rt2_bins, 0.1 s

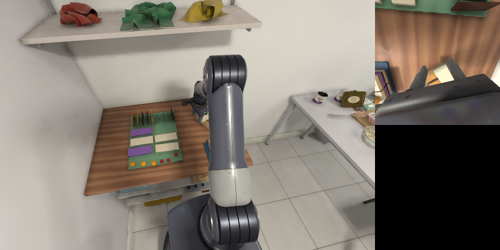R 605 -87 70, 13 4 -99, 96 24 14, 55. Base. Head -16 50. Camera 16 133 741, 62 -17 -77, -27 -96 0

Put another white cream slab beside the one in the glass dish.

0 122 148 126 127 132 118 127 128 128 128 128 128
